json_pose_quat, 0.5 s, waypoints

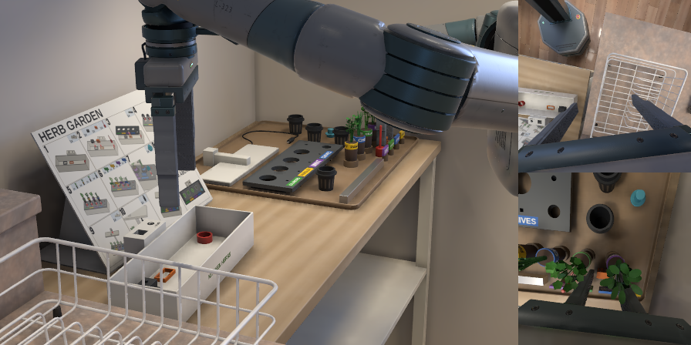R 260 -766 33, 0 0 -100, -39 -92 0, 50. L 624 397 332, 0 0 -100, 0 100 0, 128. Base. Camera 440 1409 697, 7 -94 -33, -100 -7 -2
{"right": {"position": [0.260, -0.766, 0.033], "rotation": [0.000, -0.980, 0.198, 0.001], "gripper": 0.050}, "left": {"position": [0.624, 0.397, 0.332], "rotation": [0.001, 0.001, -1.000, -0.001], "gripper": 0.128}, "base": [0.000, 0.000, 0.000]}

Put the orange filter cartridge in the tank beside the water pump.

{"right": {"position": [0.261, -0.765, 0.032], "gripper": 0.030}, "left": {"position": [0.624, 0.398, 0.332]}}
